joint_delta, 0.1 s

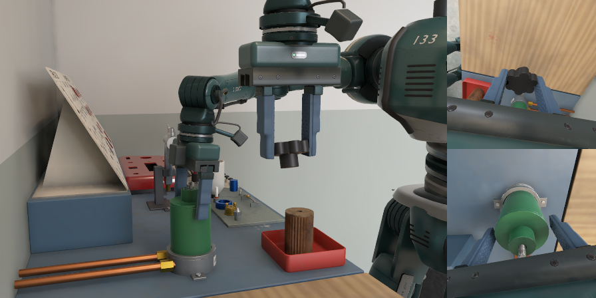R joints 84 -6 -91 42 -97 81 -146, 592 34 997, 10 2 -99, -23 97 0, 89. L joints 121 45 -122 79 -67 86 119, 525 318 1144, -1 0 -100, 100 4 -1, 44. Torso joints 483. Base. Camera 733 782 1216, -26 -95 -15, -96 26 0

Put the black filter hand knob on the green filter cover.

R541510516521518540507500 L500499501503500497506489 B500500500
